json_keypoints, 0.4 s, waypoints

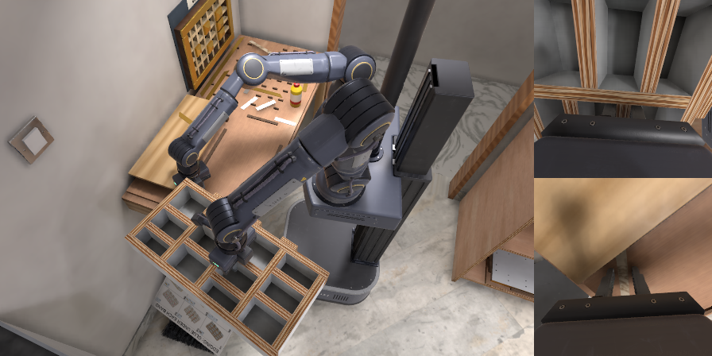R 524 181 844, 0 0 -100, -69 -73 0, 31. L 296 471 1043, 0 0 -100, -43 -90 0, 18. Base. Camera 151 770 1879, 12 -55 -83, -98 -19 -2
{"right": {"points": [523.6, 181.0, 964.0, 541.4, 199.3, 844.1, 506.4, 162.3, 844.0]}, "left": {"points": [296.0, 471.2, 1163.0, 287.8, 454.1, 1043.0, 304.3, 488.2, 1043.0]}, "base": [0.0, 0.0, 0.000]}

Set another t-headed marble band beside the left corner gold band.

{"right": {"points": [523.8, 180.1, 964.0, 534.7, 192.5, 844.1, 512.1, 168.7, 844.0]}, "left": {"points": [294.4, 471.0, 1169.1, 292.0, 462.1, 1049.0, 300.7, 480.1, 1049.2]}, "base": [-0.1, 0.0, 0.000]}
